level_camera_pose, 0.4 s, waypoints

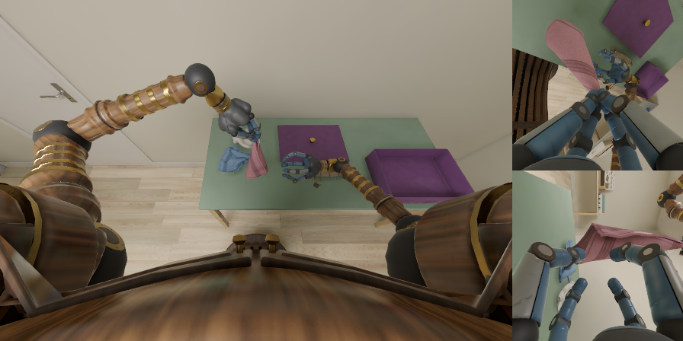R 156 800 437, -100 8 0, -6 -71 71, 60, tips 0 -40 179, 40 0 179, 0 40 179, -40 0 179. L -11 544 438, 50 86 0, 14 -9 99, 0, tips 0 10 183, 8 -1 183, -4 -6 182, -12 5 181. Base. Head 0 62. Camera 1787, 0 89 47, 100 0 0
R539700359400508500494429571060t500500500i500500500m500500500r500500500 L497636359550586500514491599000t500500500i500500500m500500500r500500500 B500500500 E500500

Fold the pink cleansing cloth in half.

Lt500471482i461501475m504538476r535495476 E501500
